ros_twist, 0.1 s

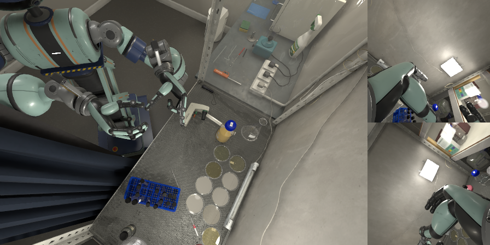R 541 318 530, 0 100 0, 97 0 -23, 40, tips 15 19 125, 24 74 125, 6 74 125, -10 41 66. L 526 386 475, 83 -53 -18, -50 -84 19, 70, tips 15 13 123, 15 -101 125, 6 -43 74, -10 -40 66. Camera 751 368 945, -37 13 -92, 22 97 5

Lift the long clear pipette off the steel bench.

right_twist: {linear: {x: 0.000, y: 0.000, z: 0.000}, angular: {x: 0.00, y: 0.00, z: 0.00}}
right_gripper: {position: 0.040}
right_thumb: {thumb_x: 0.000, thumb_y: 0.000, thumb_z: 0.000}
right_index: {index_x: 0.000, index_y: 0.000, index_z: 0.000}
right_middle: {middle_x: 0.000, middle_y: 0.000, middle_z: 0.000}
right_ring: {ring_x: 0.000, ring_y: 0.000, ring_z: 0.000}
left_twist: {linear: {x: 0.023, y: 0.008, z: -0.084}, angular: {x: 0.07, y: 0.18, z: 0.09}}
left_gripper: {position: 0.069}
left_thumb: {thumb_x: -0.001, thumb_y: -0.021, thumb_z: 0.003}
left_index: {index_x: -0.003, index_y: 0.040, index_z: 0.015}
left_middle: {middle_x: 0.000, middle_y: 0.000, middle_z: 0.000}
left_ring: {ring_x: 0.000, ring_y: 0.000, ring_z: 0.000}
